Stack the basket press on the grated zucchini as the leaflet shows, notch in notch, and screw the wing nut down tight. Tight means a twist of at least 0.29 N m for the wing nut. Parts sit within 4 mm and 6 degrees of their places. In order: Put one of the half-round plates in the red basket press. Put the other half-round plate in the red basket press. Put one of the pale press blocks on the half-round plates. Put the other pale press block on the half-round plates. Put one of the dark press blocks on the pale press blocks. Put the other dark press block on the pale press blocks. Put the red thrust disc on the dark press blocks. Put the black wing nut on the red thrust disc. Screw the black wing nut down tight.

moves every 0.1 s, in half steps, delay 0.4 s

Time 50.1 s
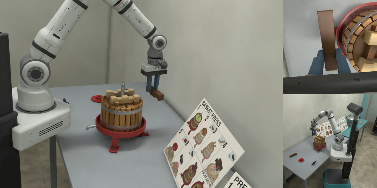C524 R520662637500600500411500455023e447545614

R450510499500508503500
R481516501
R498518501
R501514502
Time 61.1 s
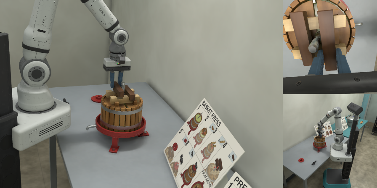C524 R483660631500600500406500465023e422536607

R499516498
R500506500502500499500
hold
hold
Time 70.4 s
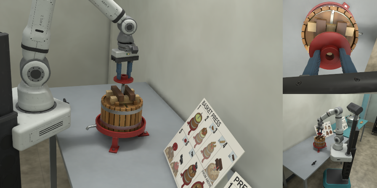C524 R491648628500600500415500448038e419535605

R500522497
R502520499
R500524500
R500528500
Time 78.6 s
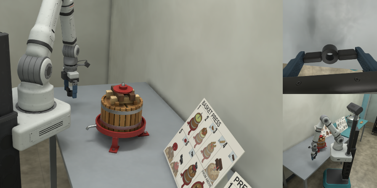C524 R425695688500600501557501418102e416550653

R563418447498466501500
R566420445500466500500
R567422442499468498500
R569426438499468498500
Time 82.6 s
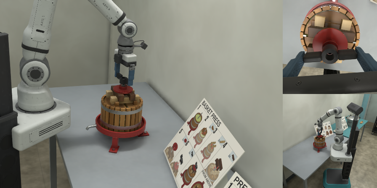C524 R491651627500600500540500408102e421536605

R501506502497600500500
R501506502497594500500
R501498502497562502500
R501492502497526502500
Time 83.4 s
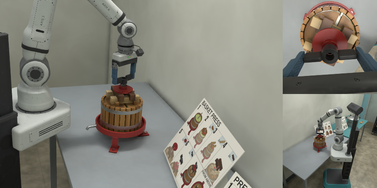C524 R491651627500600501433501426102e421536605

hold
hold
R502502496
R517504483
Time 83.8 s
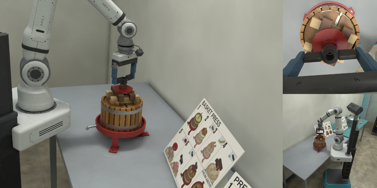C524 R491650627500600501433501426110e420536605

R529506465
R521506436
R495504417
R463500418
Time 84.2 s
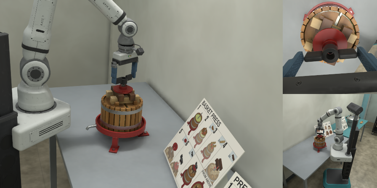C524 R493650626500600500433500426110e421536605

R441498431
R428500458
R422500484
R428500512
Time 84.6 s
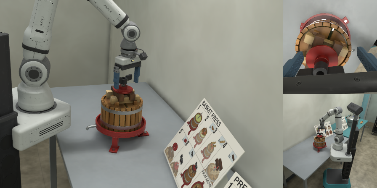C524 R493651612499600501433500426110e420535602

R436500534
R454500553
R473502566500500500500
R503502569500500500500
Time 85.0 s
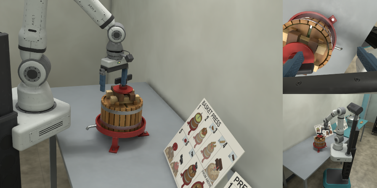C524 R478651607500600500433500426110e406534600

R529502565
R554500548
R567500528
R570500499
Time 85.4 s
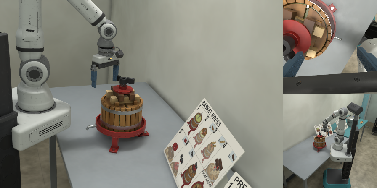C524 R472651619500600499432500426110e403534600

R566500472
R549500448
R527502434
R497502431
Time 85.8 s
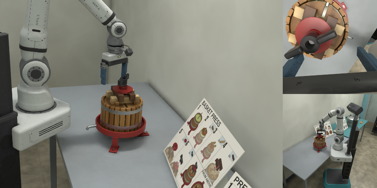C524 R484651625500600499433499426110e415535603

R473500435
R450500450
R435500470
R429500497
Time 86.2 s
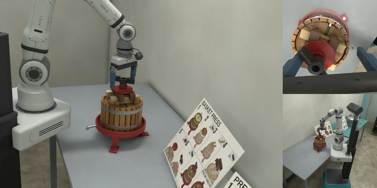C524 R490652614500600500433500426110e418535602

R433500523
R449500549
R468500565
R498502570
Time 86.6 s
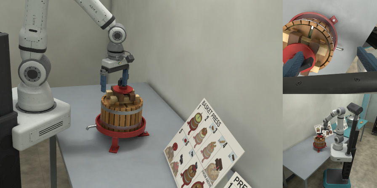C524 R479652607501600500432500426110e407534600

R523502567
R549502551
R563500533
R571500506
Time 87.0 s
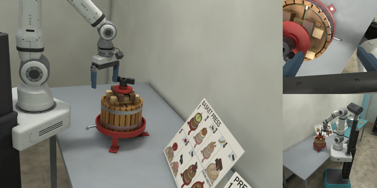C524 R472652618500600499432500426110e403534600

R569500480
R555502453
R533502437
R504500430
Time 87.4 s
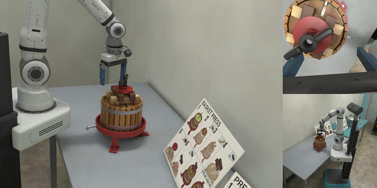C524 R483652626500600499433499426110e415535603

R478500432
R453500445
R437500464
R430500491
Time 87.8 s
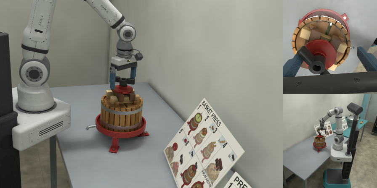C524 R491652614500600500433500426110e419535602

R431500517
R445500544
R463502561
R491502570
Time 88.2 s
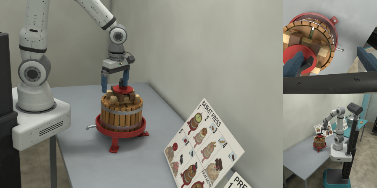C524 R480652607500600500432500426110e409534600

R513500567
R517500544
hold
hold
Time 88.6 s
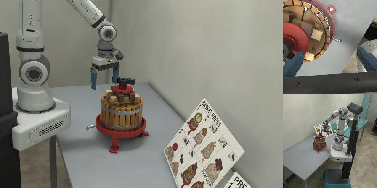C524 R472653617500600499432500426110e403534600

hold
hold
hold
R500500500
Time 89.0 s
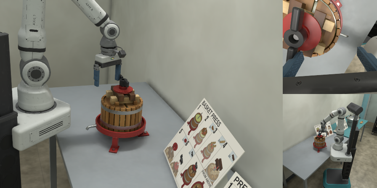C524 R474653623500600500433500426110e406534601

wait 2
R528502512
R555502522
R576502510
R572502488
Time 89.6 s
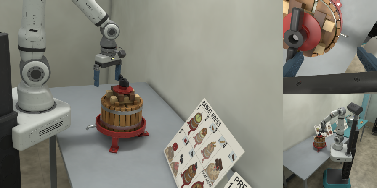C524 R474653623500600500433500426110e407534601

R556500458
R539500440
R513500432
R486500432
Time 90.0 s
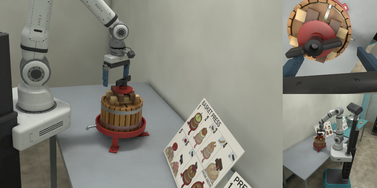C524 R486653624500600500433500426110e418535604

R458500441
R441500459
R431500486
R429500511
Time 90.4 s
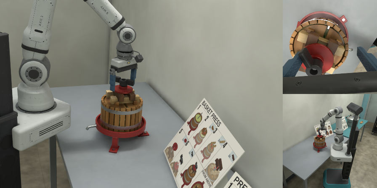C524 R490653612500600500433500426110e419535602

R439500539
R457500557
R484502568
R511502571
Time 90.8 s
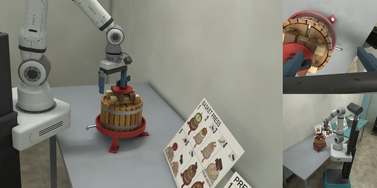C524 R477654608501600500432500426110e407534600

R539502561
R554500545
R555500522
R546500506
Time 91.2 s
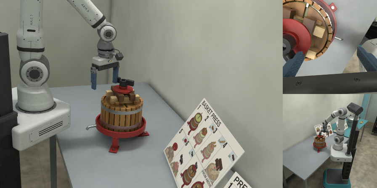C524 R473654620500600499432500426110e406534600

R535500504
R529500513
R528500519
R527500520
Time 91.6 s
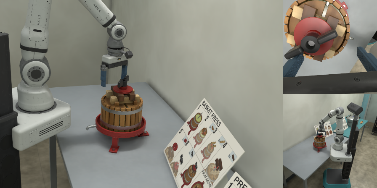C524 R483654626500600500433499426110e416535604

R525500504
R519500489
R511500485
R506500491
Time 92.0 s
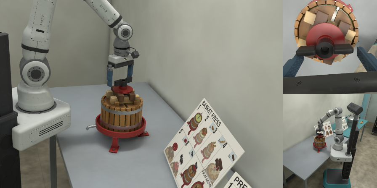C524 R489654629500600500432500426110e421536606

hold
hold
hold
R499498498500500500460
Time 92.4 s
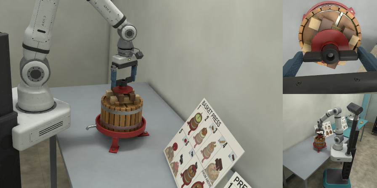C524 R491654627500600500433500426110e423536606

R500498500500500500460
R500500500500500500460
R500500500500500500460
R501500502500500500490
R501500502500500500490
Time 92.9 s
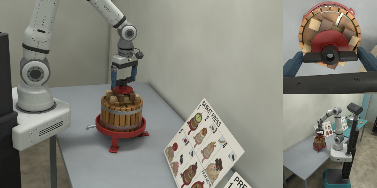C524 R492654627500600500433500426106e423536606

R501500502500506500490
R501500502500538500500
R501500502500576500500
R501500502500596500500
R501500502499598498500
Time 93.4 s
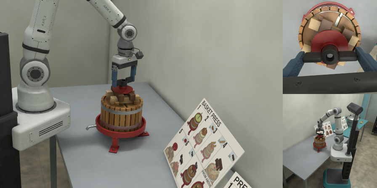C524 R491654627500600500432500426102e423536606

R501500502499592498500
R501500502499584498500
R501500502499564498500
R503500500499546498500
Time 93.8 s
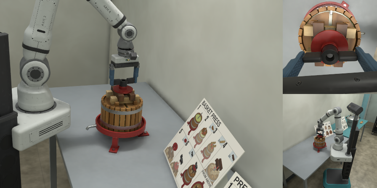C524 R491654627500600500405500469102e423536606

R503500500499538498500
R503500500499538498500
R503500500497538500500
R503500500497538500500
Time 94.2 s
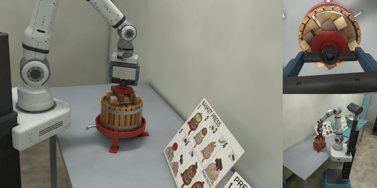C524 R491654627500600500402500519102e423536606

R503500500500540500500
R503500500500540500500
R503500500500530500500
R503500500500520500500
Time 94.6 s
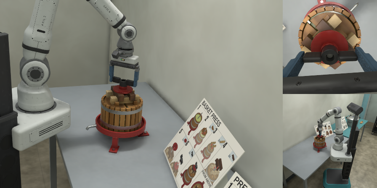C524 R491654627500600499408500540102e423536606

hold
hold
R503500500500512500510
hold
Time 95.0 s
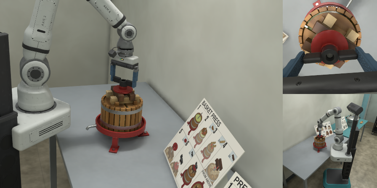C524 R491654627500600499415500553102e423536606

hold
hold
R499498498
R499480498
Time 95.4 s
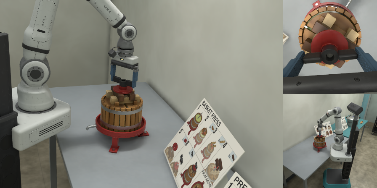C524 R491654627500600499416500554102e423536606

R501458502
R506434508
R509422513
R516418523
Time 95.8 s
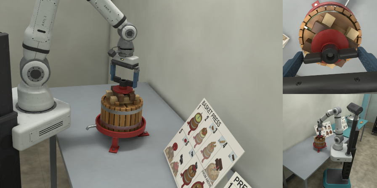C524 R492653627500600499418500558110e422536606

R522422531
R525438531
R521456526
R512476516
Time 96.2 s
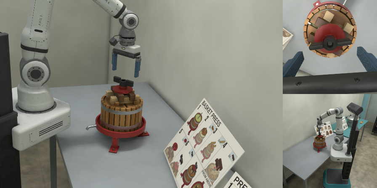C524 R493638630500600499418501558110e416535604

hold
hold
hold
hold
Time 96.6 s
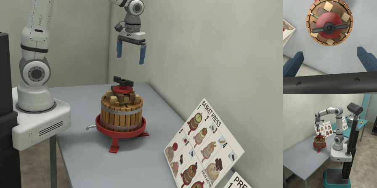C524 R497628635500600499418500558110e416535605

hold
hold
hold
hold
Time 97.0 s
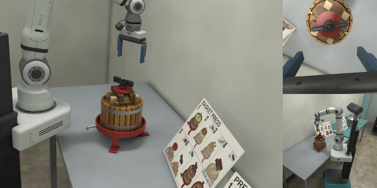C524 R497628635500600499418500558110e417535605

hold
hold
hold
hold
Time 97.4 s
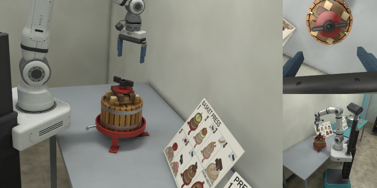C524 R497628635500600499418500558110e417535605

done
